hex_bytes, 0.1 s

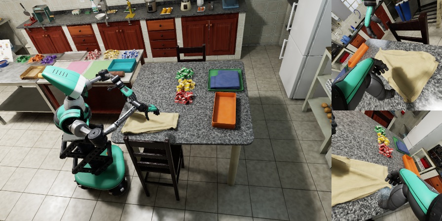R -255 1127 1174, -1 100 0, 64 1 77, 60, tips 15 9 125, 21 84 125, 3 84 126, -13 85 122, -28 87 109. L -455 1142 1383, 1 100 0, -82 1 58, 59, tips 15 -10 124, 21 -84 125, 4 -84 126, -12 -85 121, -28 -86 110. Base. Camera 2109, -9 68 73, 99 13 0

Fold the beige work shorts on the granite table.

80080080080080080060C8008008008008008008008008008008008008008008008008008008008008006178008008008008008008008008008008008008008008008548F3741
